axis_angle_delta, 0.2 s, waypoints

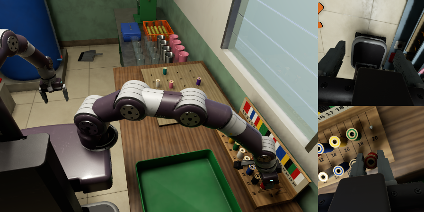R -156 -777 112, -8 -40 -91, -98 20 0, 25. L 514 51 55, 0 0 -100, 0 -100 0, 94. Base. Camera -461 -263 862, 71 -18 -68, -21 -98 5

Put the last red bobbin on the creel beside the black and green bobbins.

right position: 0.0 0.0 -0.5; gripper: 2.1
left position: 0.0 0.0 0.0
base: 0.0 0.0 0.0
